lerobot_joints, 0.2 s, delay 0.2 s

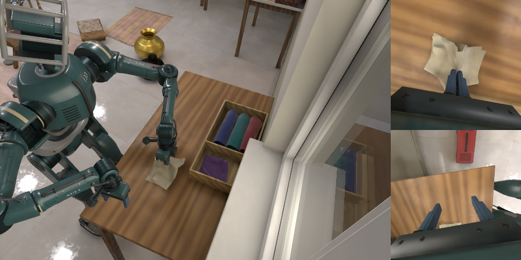R joints 97 57 -100 117 91 -85 -35, 402 -230 149, 0 0 -100, -100 -9 0, 72. L joints 81 20 -93 89 82 -83 71, 471 45 79, 1 -1 -100, -4 100 -1, 3. Torso joints 373. Base. Camera 793 -562 1102, -21 62 -76, 92 38 6
{"right_j1.pos": 96.5, "right_j2.pos": 56.9, "right_j3.pos": -99.8, "right_j4.pos": 117.4, "right_j5.pos": 90.9, "right_j6.pos": -84.7, "right_j7.pos": -34.9, "right_grip.pos": 65, "left_j1.pos": 81.1, "left_j2.pos": 20.4, "left_j3.pos": -92.8, "left_j4.pos": 88.7, "left_j5.pos": 81.6, "left_j6.pos": -83.4, "left_j7.pos": 71.1, "left_grip.pos": 3, "t1.pos": 372.8, "forward.pos": 0.0, "left.pos": 0.0, "turn_left.pos": 0.0}

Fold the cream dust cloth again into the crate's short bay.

{"right_j1.pos": 96.5, "right_j2.pos": 56.9, "right_j3.pos": -99.9, "right_j4.pos": 117.4, "right_j5.pos": 90.8, "right_j6.pos": -84.6, "right_j7.pos": -34.9, "right_grip.pos": 65, "left_j1.pos": 84.1, "left_j2.pos": 20.7, "left_j3.pos": -91.9, "left_j4.pos": 89.9, "left_j5.pos": 84.4, "left_j6.pos": -85.5, "left_j7.pos": 71.4, "left_grip.pos": 3, "t1.pos": 373.4, "forward.pos": 0.2, "left.pos": 0.0, "turn_left.pos": 0.0}
